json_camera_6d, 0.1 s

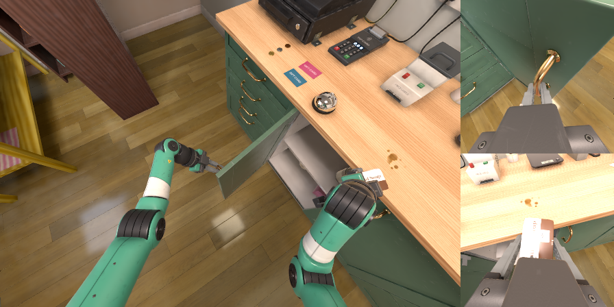R 384 84 473, 70 -4 72, 26 95 -20, 61. L -43 68 695, 66 34 67, -11 93 -35, 12. Base. Camera 1410, 0 -36 -93
{"right": {"position": [0.384, 0.084, 0.473], "rotation": [0.670, -0.322, -0.669, 0.259, 0.946, -0.196], "gripper": 0.061}, "left": {"position": [-0.043, 0.068, 0.695], "rotation": [0.744, -0.158, -0.649, -0.112, 0.929, -0.354], "gripper": 0.012}, "base": [0.000, 0.000, 0.000]}

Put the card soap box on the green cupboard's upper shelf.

{"right": {"position": [0.338, 0.119, 0.514], "rotation": [0.689, -0.414, -0.595, 0.363, 0.908, -0.212], "gripper": 0.056}, "left": {"position": [-0.044, 0.070, 0.696], "rotation": [0.749, -0.164, -0.642, -0.107, 0.926, -0.361], "gripper": 0.000}, "base": [0.000, 0.000, 0.000]}
